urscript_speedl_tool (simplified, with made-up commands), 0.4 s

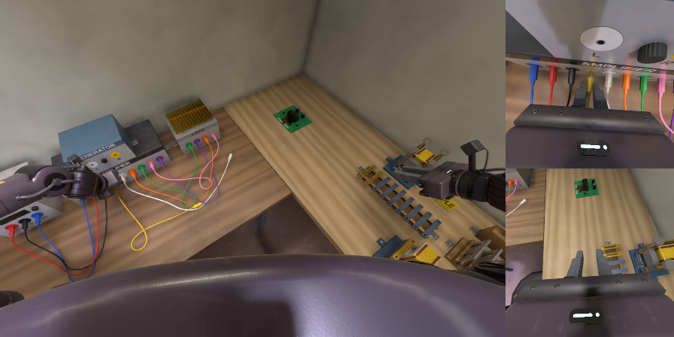R 434 489 290, -34 70 63, 88 0 48, 24. L -504 635 319, -27 87 40, 83 0 56, 12. Base. Camera 1476, 0 85 53, 100 0 0

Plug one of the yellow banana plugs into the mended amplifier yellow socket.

right: speedl(in_tool([0.000, 0.000, 0.000, 0.00, 0.00, 0.00]), a=5)
right: rq_move(199)
left: speedl(in_tool([0.008, 0.001, 0.004, 0.00, 0.00, 0.00]), a=5)
left: rq_move(255)
set_base([0.000, 0.000, 0.000])
